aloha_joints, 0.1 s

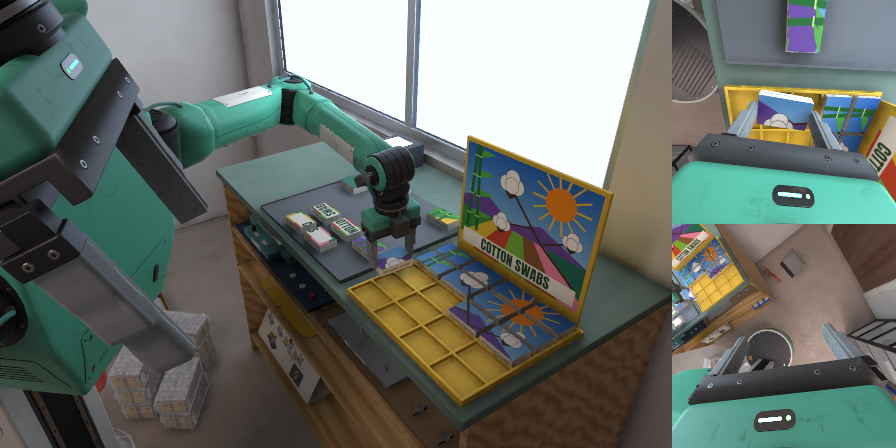R joints -1 122 45 114 -47 87 -151, 409 -298 520, 35 19 -92, 30 -95 -8, 110. L joints 81 68 -91 118 -101 87 -6, 492 364 74, 2 9 -100, 84 54 7, 74. Torso joints 612. Base. Camera 537 -505 673, -15 84 -51, 99 15 -5
[1.416, 1.193, -1.585, 2.060, -1.771, 1.516, -0.110, 0.68, -0.014, 2.136, 0.790, 1.988, -0.816, 1.511, -2.635, 1.00, 0.612, 0.000, 0.000, 0.000]

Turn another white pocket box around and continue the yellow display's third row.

[1.419, 1.133, -1.583, 2.014, -1.803, 1.495, -0.477, 0.65, -0.014, 2.135, 0.790, 1.988, -0.816, 1.511, -2.635, 1.00, 0.612, 0.000, 0.000, 0.000]
